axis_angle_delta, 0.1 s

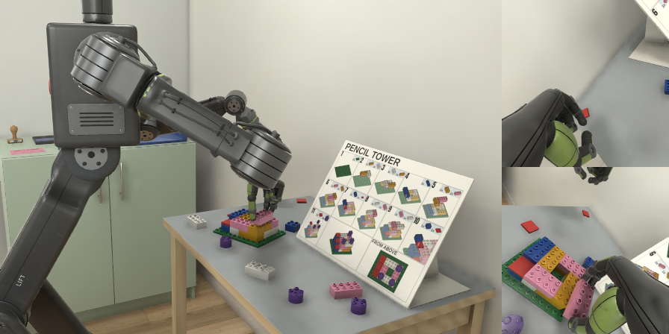R 410 50 89, -1 -1 -100, 74 67 -1, 57, tips 15 11 124, 23 84 125, 6 84 125, -10 41 58, -21 40 52. L 504 317 144, 1 0 -100, -100 10 -1, 2, tips 18 -35 107, 18 -60 108, 6 -43 74, -10 -40 66, -22 -39 60. Base. Camera 68 -1175 549, 24 94 -26, 97 -24 3

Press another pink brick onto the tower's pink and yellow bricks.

right position: 2.3 3.5 0.0; rotation: 0.01 -0.04 -1.00 3.5; gripper: 4.3; thumb: 0.3 3.7 -0.9; index: -0.1 -2.0 -0.3; middle: 0.0 -1.9 -0.5; ring: 0.0 0.0 -0.1; little: 0.0 0.1 -0.1
left position: 0.0 0.0 0.0; gripper: 0.1; thumb: 0.0 0.0 0.0; index: 0.0 0.0 0.0; middle: 0.0 0.0 0.0; ring: 0.0 0.0 0.0; little: 0.0 0.0 0.0
base: 0.0 0.0 0.0
